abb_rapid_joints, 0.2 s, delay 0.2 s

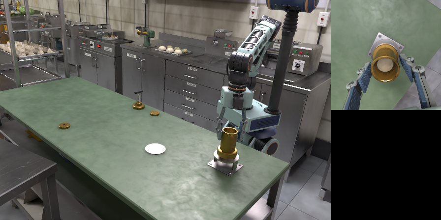R joints -71 31 -38 84 20 72 147, 403 379 141, 0 0 -100, -90 43 0, 67. Torso joints 295. Base. Camera 1075 1136 644, -42 -82 -39, -90 44 4
MoveAbsJ [-71.3,31.4,-37.7,84.0,19.5,71.5,146.6], vmax, fine, tool0;
g_MoveTo 67.5;
Set_torso [294.5];
Set_base [0.0,0.0,0.0];

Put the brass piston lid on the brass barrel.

MoveAbsJ [-70.9,30.8,-37.2,83.4,18.8,72.3,144.3], vmax, fine, tool0;
g_MoveTo 74.4;
Set_base [0.1,-0.1,0.0];
